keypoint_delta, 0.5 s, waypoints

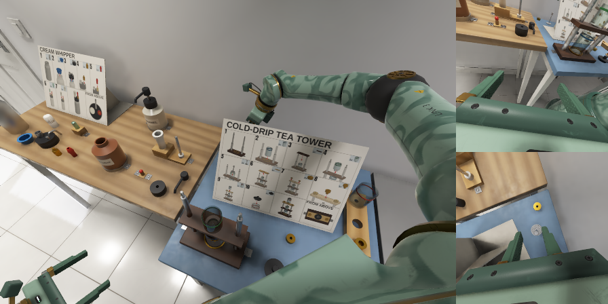R 84 505 561, -30 94 17, 48 0 88, 39. L -365 602 98, 56 42 71, 80 -5 -60, 110. Base. Head -23 49. Camera 658, 0 76 65, 100 0 0

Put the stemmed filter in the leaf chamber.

R512581499500499499498499500 L500500500 B500500500
